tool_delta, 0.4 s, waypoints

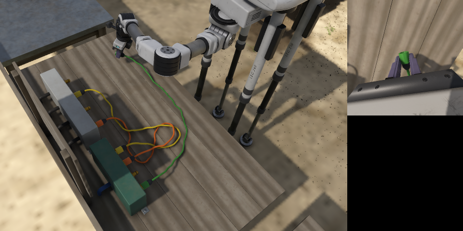R -201 1065 1114, -23 97 10, 33 -2 94, 22. Base. Camera 1133, 5 82 58, 100 -6 0

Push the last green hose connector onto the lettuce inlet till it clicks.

R554395506514500448478 B500500500
